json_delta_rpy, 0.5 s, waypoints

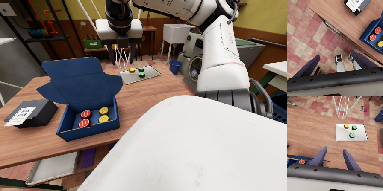R 423 -373 1035, 41 -33 -85, -64 -77 -1, 66. L 441 154 1001, 0 0 -100, 0 -100 0, 128. Base. Head -57 43. Camera 115 -70 1214, 40 -61 -68, -84 -54 0

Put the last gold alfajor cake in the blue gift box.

{"right": {"position": {"x": 100.5, "y": -151.4, "z": -89.9}, "rotation": {"roll": 2.2, "pitch": 3.1, "yaw": 3.1}}, "left": {"position": {"x": 0.1, "y": 0.3, "z": 0.1}}}
